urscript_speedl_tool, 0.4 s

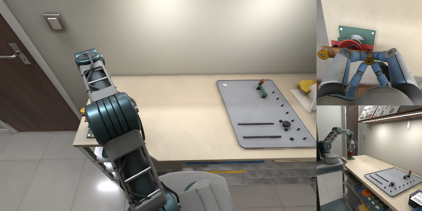R -232 566 433, 0 100 0, 80 -1 -59, 24, tips 0 -21 156, 21 0 157, 0 22 157, -22 0 157. Base. Head -3 52. Camera 734, 0 78 62, 100 0 0

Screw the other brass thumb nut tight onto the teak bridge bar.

speedl(in_tool([0.000, 0.002, -0.001, 0.02, 0.00, -2.08]), a=5)
rq_move(212)
set_thumb([0.000, -0.003, 0.001])
set_index([0.004, 0.000, 0.001])
set_middle([0.000, 0.004, 0.001])
set_ring([-0.004, 0.000, 0.001])
set_base([0.000, 0.000, 0.000])
set_head([0.00, 0.00])
